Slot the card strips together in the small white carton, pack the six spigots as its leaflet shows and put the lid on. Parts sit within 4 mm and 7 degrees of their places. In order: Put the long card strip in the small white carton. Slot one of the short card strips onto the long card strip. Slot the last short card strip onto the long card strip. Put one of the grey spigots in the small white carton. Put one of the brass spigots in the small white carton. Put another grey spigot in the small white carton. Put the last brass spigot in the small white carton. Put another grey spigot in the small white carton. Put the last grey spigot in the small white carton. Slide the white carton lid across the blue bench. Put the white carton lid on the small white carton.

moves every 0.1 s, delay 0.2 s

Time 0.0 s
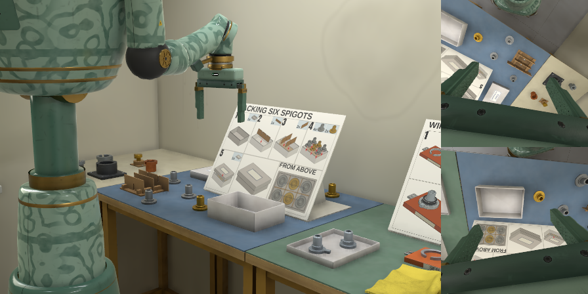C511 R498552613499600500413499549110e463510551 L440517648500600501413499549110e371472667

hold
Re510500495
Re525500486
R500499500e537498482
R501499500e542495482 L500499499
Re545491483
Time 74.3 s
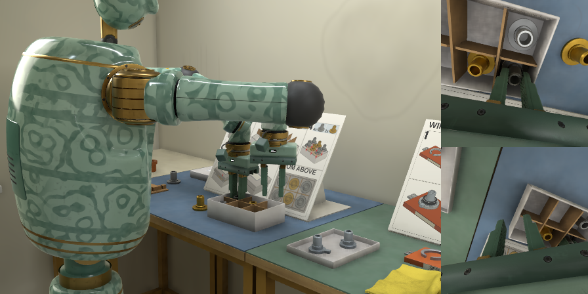C511 R532597594499600500401499517029e539531523 L511611626500600501429499571021e472533683

hold
hold
L500499500
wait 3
L499500500500500500510
L499500500500500500509
hold
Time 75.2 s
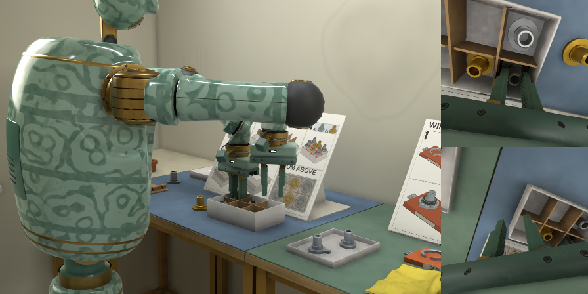C511 R531597594499600500401499517029e539531523 L511611627500600501429499571021e472533683

L500499499
hold
hold
hold
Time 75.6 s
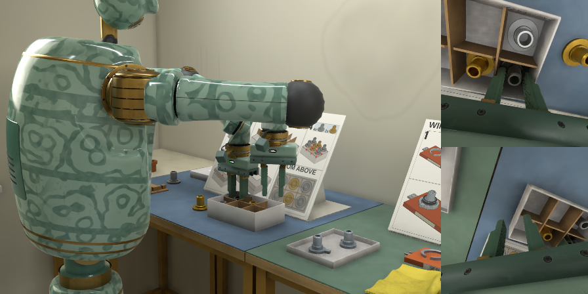C511 R531597594499600500401499517029e539531523 L511612626500600501429499571030e472533683

R506499493 L499490500
R514499485 L498478500
R523500477500499500500 L496466501
R529500472 L490462502501500500506
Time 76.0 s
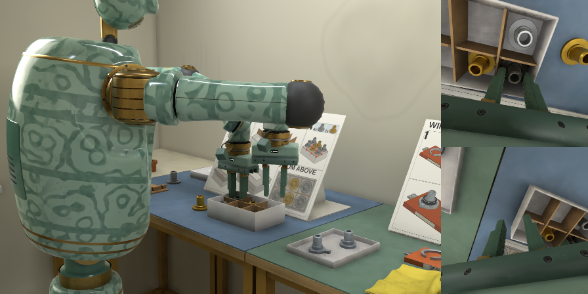C511 R533597592499600500401499517029e539531521 L511609627500600501429499571030e472532683

R533500469 L474471507
R534499467500499500500 L459485512500500500505
R532499468 L451495515
R528500472 L452502515500499501500
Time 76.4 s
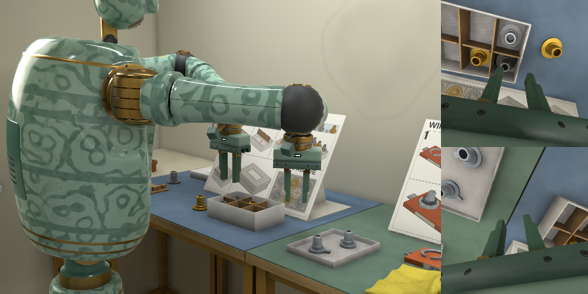C511 R547597581498600500401498516029e537532511 L503596628501600501429500571041e469521687

R522500478499499499500 L464515511
R516499485 L479528506e494522509
R508500492 L490530503
L497523501
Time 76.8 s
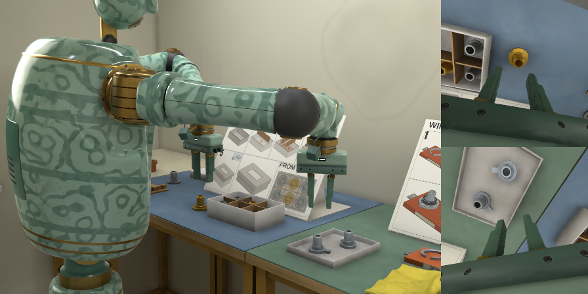C511 R557597571499600500401498515029e534533503 L487597633501600501429500570041e460520696

R500499500 L499511500
L499503500
hold
hold
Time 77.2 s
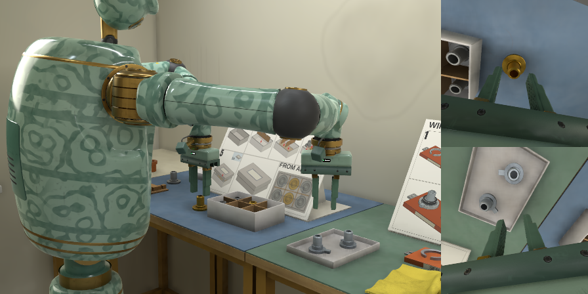C511 R560597569499600500401499514029e534533502 L485607634500600501429499570041e460528697

hold
L500504500
L501509500
L501511500
L501510500
L500507500
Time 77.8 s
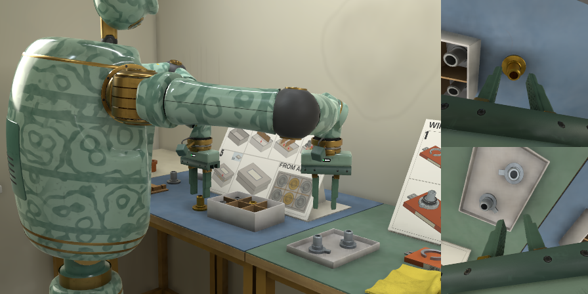C511 R560597569499600500401499514029e534533502 L485609634500600501429499570041e460529697

L500504500
hold
hold
L499499500500500500472
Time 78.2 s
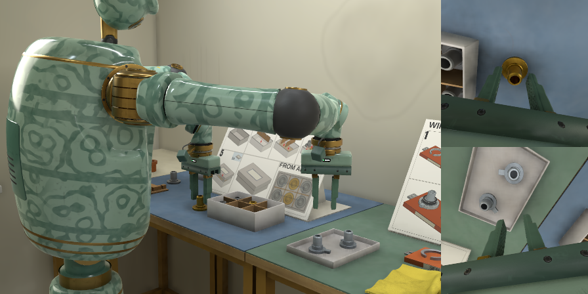C511 R560597569499600500401499514029e534533502 L486613634500600501429499570041e461532697

hold
hold
hold
hold
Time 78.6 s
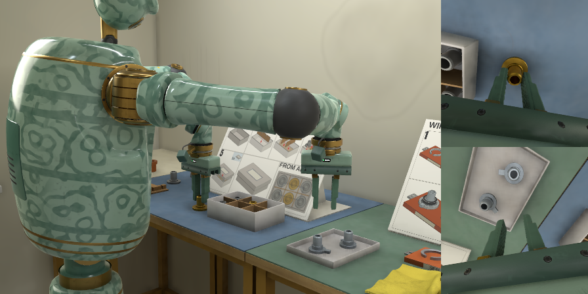C511 R560597569499600500401499514029e534533502 L485613634500600501429499570021e461532697

hold
L500489500
L500477499
L503465495
L509460489
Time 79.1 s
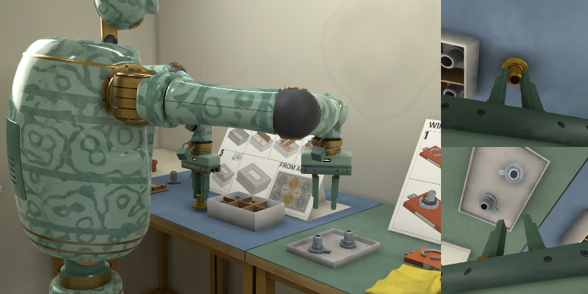C511 R560597569499600500401499514029e534533502 L486610634500600501429499570021e460531697

L519469478
L528481468
L533493463e528502464
L535499461
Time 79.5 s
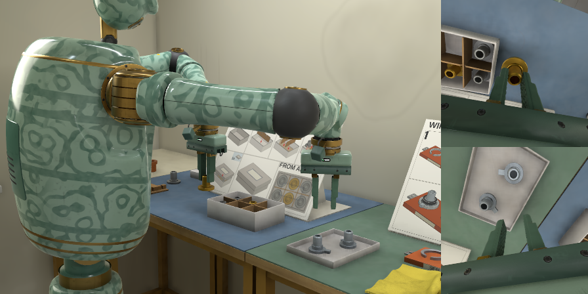C511 R559597569499600500401499514029e534533502 L490597629500600501429499570021e464519693

L533502463
L530502467
L522505476
L513507485
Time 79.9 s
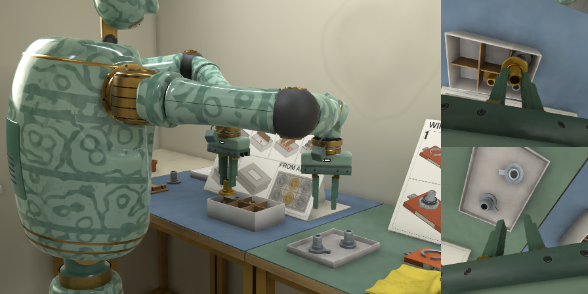C511 R560597569499600500401499514029e534532502 L506596612499600501429498570021e476521676

L506505494
L502502499
hold
L499499500
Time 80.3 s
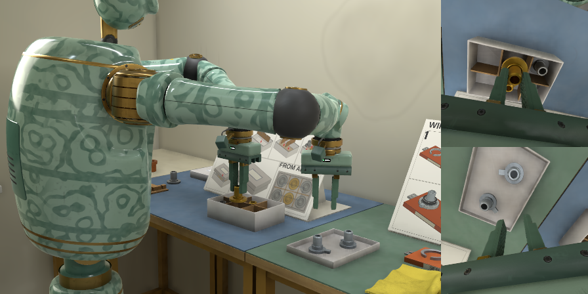C511 R560597569499600500401499514029e534533502 L512598606500600501429499570021e480523668

L499499500
L499502500
L499507501
L499515501
L499522500
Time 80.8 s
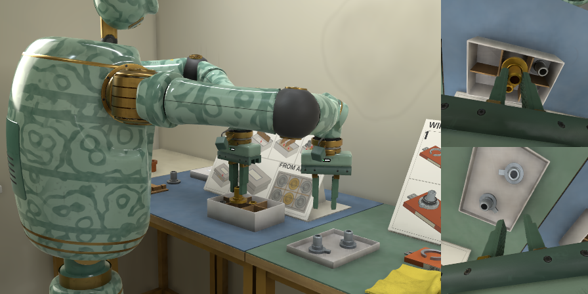C511 R560597569499600500401499514029e534532502 L511599606500600501429499570021e480524668

L500524500500501499500
L500522500
L499515500
L499508500
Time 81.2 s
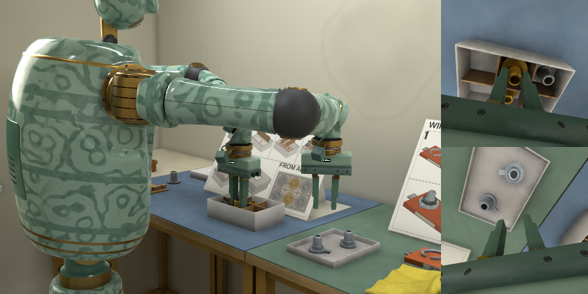C511 R560597569499600500401499514029e534533502 L512609606500600501429500571021e480530668

L500503500
hold
hold
L500501500500499500510
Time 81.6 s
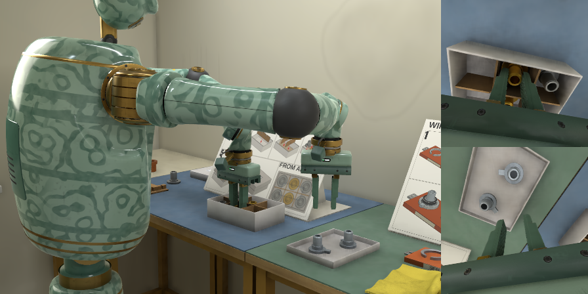C511 R559597569499600500401499514029e534532502 L511612606500600501429500571021e480533667

L500500500500499500508
L499500500500500500500
R499499500 L499499500
hold
hold
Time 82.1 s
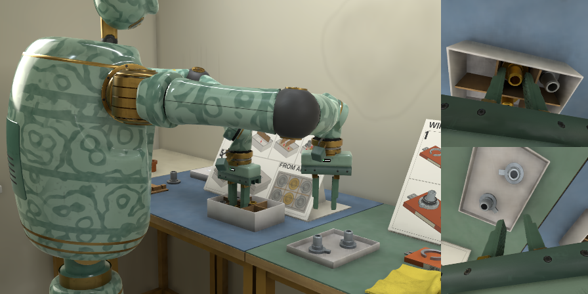C511 R560597569499600500401499514029e534533502 L511612606500600501429499571029e480533667

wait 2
L499488500
L499476500
L499464500
L497458503
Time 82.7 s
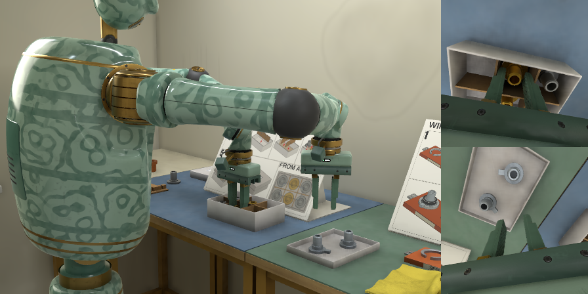C511 R559597569499600500401499514029e534533502 L511610606500600501429499571029e480531668

L491463517e490476520
L483474532500500500503e483483533
L478486543e476490543
L475495547500500500504
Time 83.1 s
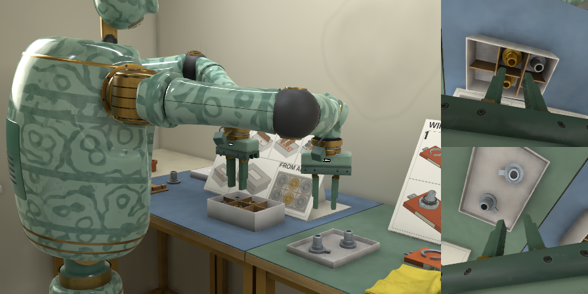C511 R560597569499600500401499514029e534532502 L510594609501600501429500571029e478520672

L475499547
L475499547500500501505
L474500548
L474500549
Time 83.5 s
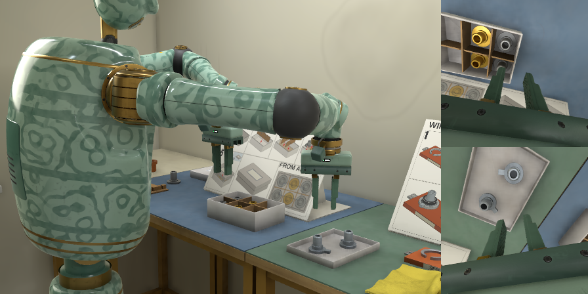C511 R559597569499600500401499514029e534533502 L500591628502600500429501571033e466517690

L475500548
L475499547501500501503
L475499548
L475500548500500500500
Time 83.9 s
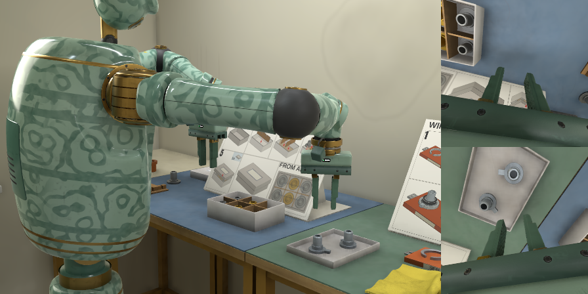C511 R559597569499600500401499514029e534533502 L489591648501600500429501571034e447518706

L474500548
L474500548
L475500548
L476500548501500501504
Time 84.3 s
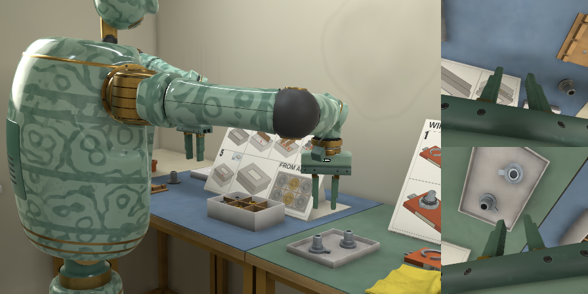C511 R559597569499600500401499514029e534533502 L478590669501600500429501571037e423520716

L476500548501500500500
L476500548
L476505546
L479513541
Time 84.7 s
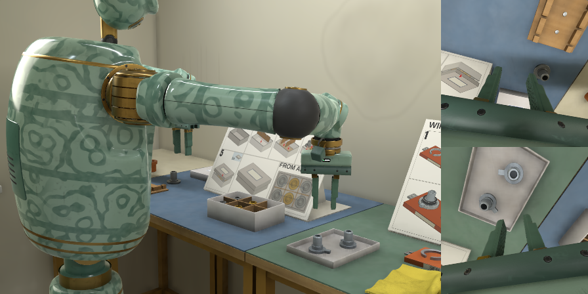C511 R559597569499600500401499514029e534533502 L467590689501600500429501571041e401524717

L487527526
L494538511
L499535502
L500525500
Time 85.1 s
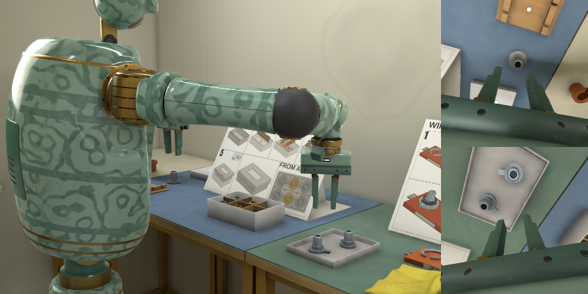C511 R559597569499600500401499514029e534533502 L459594704501600500429500571041e387528715

L500513500
L499504500
hold
hold
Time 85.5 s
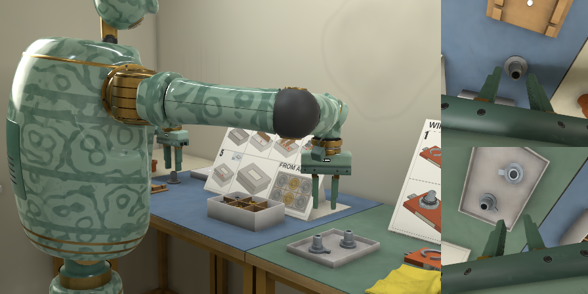C511 R559597569499600500401499514029e534533502 L458607705500600501429500571041e390530716

L500504502
L500509503500499500500
L500511502
L500510501
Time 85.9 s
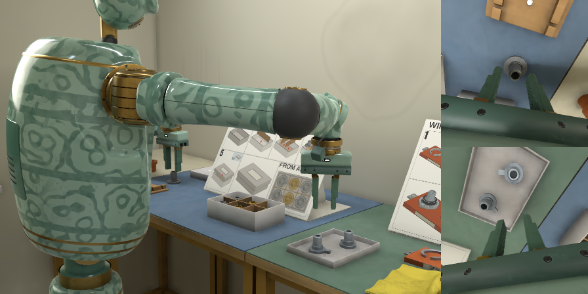C511 R559597569499600500401499514029e534533502 L458608706500600501429499571041e390530716

L500507501
hold
L500500500
L500500500500500500471
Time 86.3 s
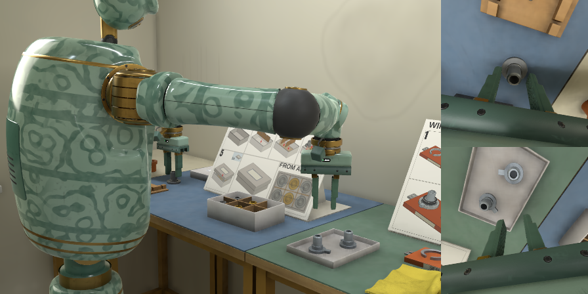C511 R559597569499600500401499514029e534533502 L458612707500600501429499570041e391531716

hold
hold
hold
hold
